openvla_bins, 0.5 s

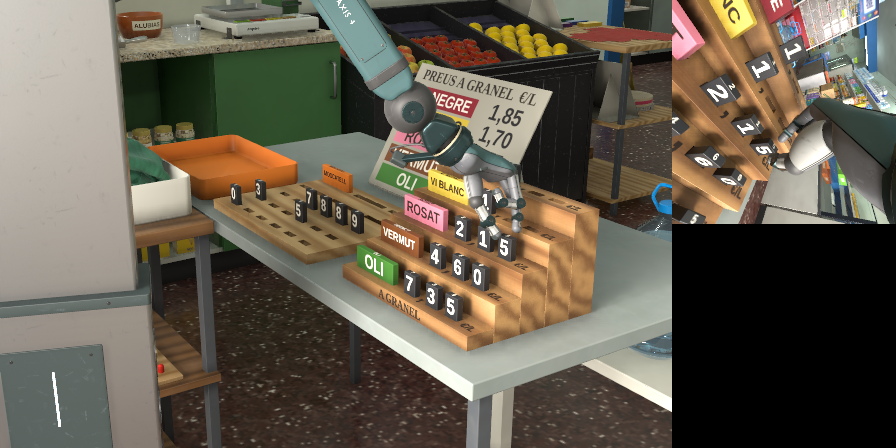R 257 4 1423, 28 96 -2, 87 -24 44, 13, tips 15 27 124, 15 66 126, 7 45 66. Base. Camera 1398, -1 -95 -33

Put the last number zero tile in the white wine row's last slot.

86 75 153 144 124 138 32 128 129 128 128 127 128 128 127 131 128 128 128
